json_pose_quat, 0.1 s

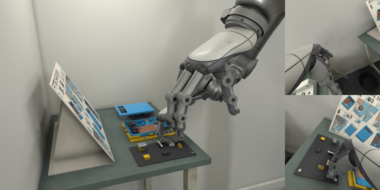R 552 -288 10, 6 18 -98, 96 -29 0, 1, tips 18 38 122, 19 64 123, 7 47 73, -10 44 65. L 673 49 252, 0 0 -100, -100 0 0, 104, tips 9 10 133, 25 -112 135, 6 -113 135, -11 -113 131. Base. Camera 924 383 410, -36 -89 -29, -92 39 -4
{"right": {"position": [0.552, -0.288, 0.010], "rotation": [0.056, -0.801, -0.591, -0.077], "gripper": 0.001, "thumb": [0.018, 0.038, 0.122], "index": [0.019, 0.064, 0.123], "middle": [0.007, 0.047, 0.073], "ring": [-0.010, 0.044, 0.065]}, "left": {"position": [0.673, 0.049, 0.252], "rotation": [0.000, 0.707, -0.707, -0.001], "gripper": 0.104, "thumb": [0.009, 0.010, 0.133], "index": [0.025, -0.112, 0.135], "middle": [0.006, -0.113, 0.135], "ring": [-0.011, -0.113, 0.131]}, "base": [0.000, 0.000, 0.000]}

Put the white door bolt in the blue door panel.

{"right": {"position": [0.551, -0.289, 0.017], "gripper": 0.000, "thumb": [0.018, 0.043, 0.121], "index": [0.019, 0.060, 0.121], "middle": [0.007, 0.047, 0.071], "ring": [-0.010, 0.045, 0.062]}}
